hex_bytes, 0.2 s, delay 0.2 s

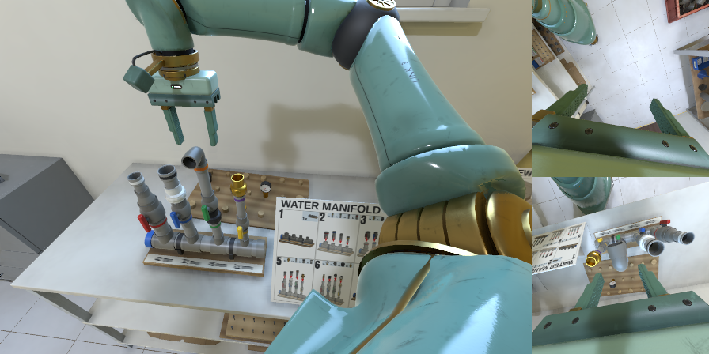R -141 210 373, 1 100 0, -100 1 10, 61. L -522 113 -386, 0 100 0, -70 0 -72, 110. Base. Head -46 40. Camera 641, 0 64 77, 100 0 0

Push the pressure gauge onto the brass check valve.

64E74291D804788818703800800800800800800000800800800800800
